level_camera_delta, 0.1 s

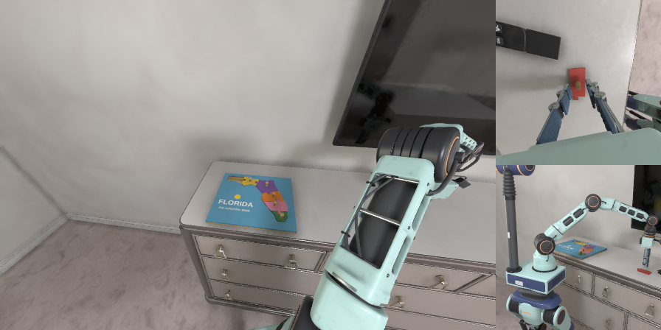R 601 512 415, 0 100 0, 5 0 -100, 36. Base. Camera 563, 0 57 82, 100 0 0

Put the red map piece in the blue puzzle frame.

R500510501 B500500500
